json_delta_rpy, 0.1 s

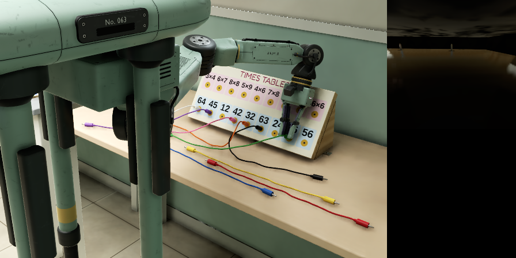R 783 -72 78, -33 0 -94, 1 -100 0, 13. Base. Camera -395 -631 636, 72 57 -40, 63 -77 3

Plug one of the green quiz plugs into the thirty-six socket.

{"arm": {"rotation": {"roll": 0.0, "pitch": 0.2, "yaw": 0.0}, "grip": 0.22}}
